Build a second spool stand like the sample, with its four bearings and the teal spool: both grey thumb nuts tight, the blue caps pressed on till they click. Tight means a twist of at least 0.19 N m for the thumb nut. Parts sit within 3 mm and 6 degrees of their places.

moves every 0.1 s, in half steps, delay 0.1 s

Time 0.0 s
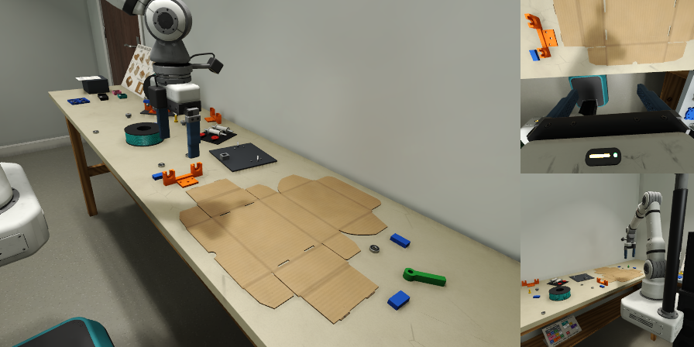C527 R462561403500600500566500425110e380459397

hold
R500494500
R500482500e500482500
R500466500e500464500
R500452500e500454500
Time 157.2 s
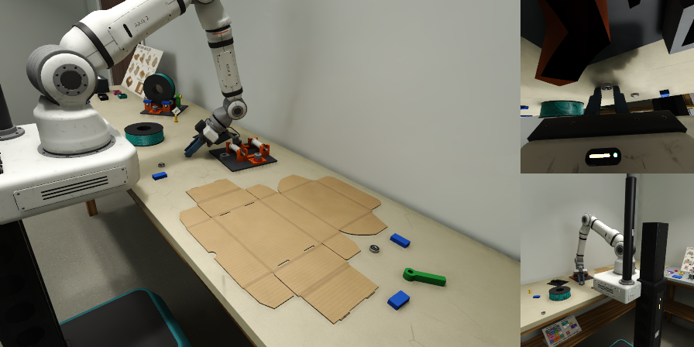C527 R442611506431571486519500402021e458483491

hold
hold
R500478500
R503458501499502498500
R515452508487504489500
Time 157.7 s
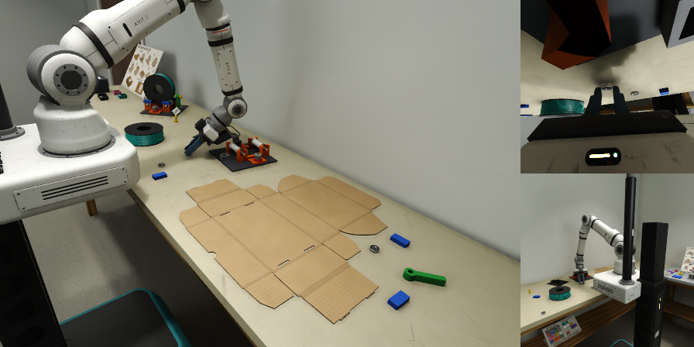C527 R442607506431571487519500402020e456479490

R529460517475508477500
R550470530461516464500
R564476536453522452500
R570480540453524444500
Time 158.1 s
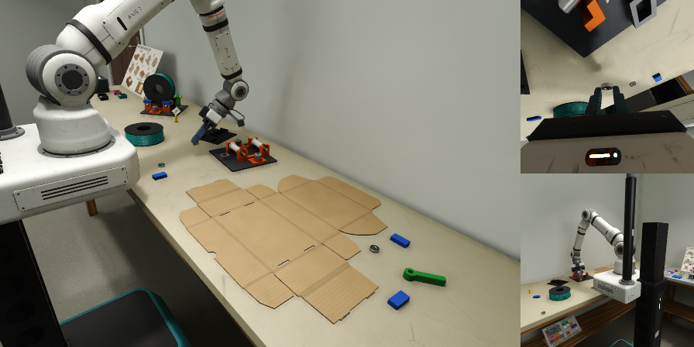C527 R450601510443579477509477403020e451474490

R570484540456526442500
R561490534465524446500
R553494529473520453500
R547494525480518457500
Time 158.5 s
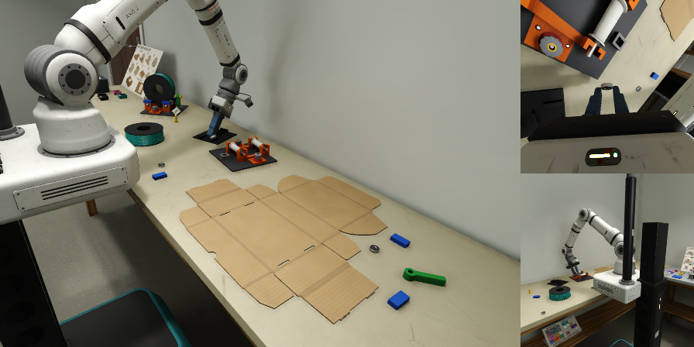C527 R463598518470587460479453414020e445474495

R544496524482518457500
R544498524483518455500
R548498527484520452500
R557498531484522443500
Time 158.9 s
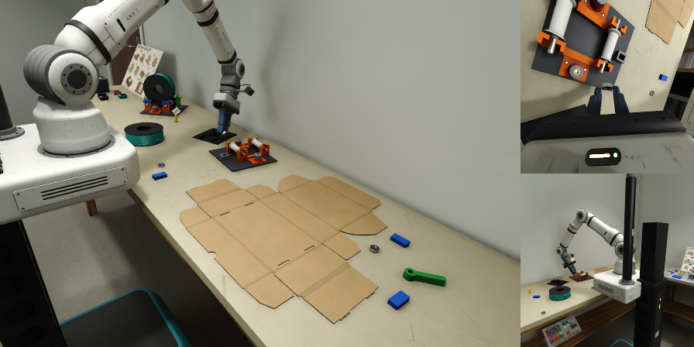C527 R473597523492587451453453425020e442477500

R566500536486524435500
R570504540492524428500
R570508538495524426500
R557512531499518437500
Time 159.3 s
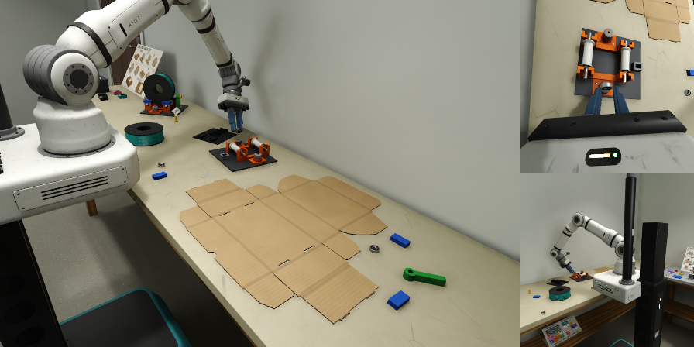C527 R486597531521580443424477439020e440484507

R542516523500512453500
R522512511500506475500
R509506504500502491500
hold
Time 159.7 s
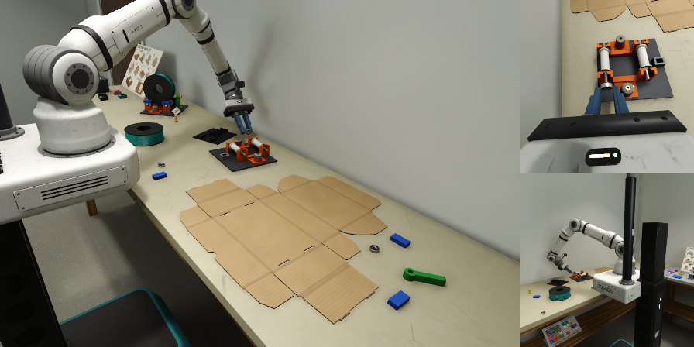C527 R494600535538571441416499445020e439493512

hold
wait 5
R503516496499500498500
R503530494
R506532490497500499500
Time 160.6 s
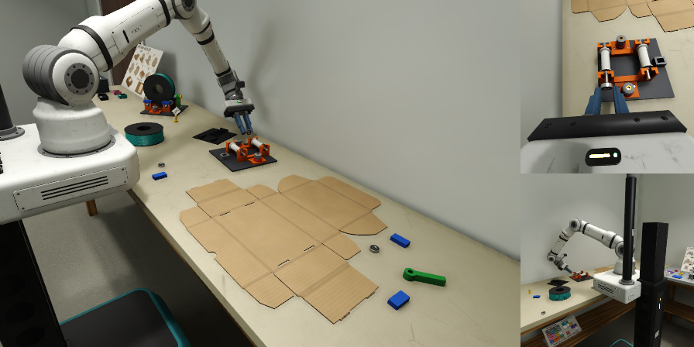C527 R494601535538571440416499445020e439494512

R508520489
R507510487
R507504487
R508500489
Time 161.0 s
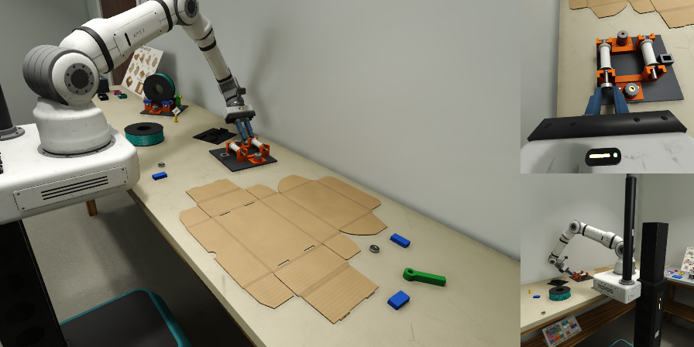C527 R496606533538570440416499445020e441497513

R506498490
hold
hold
R500500500
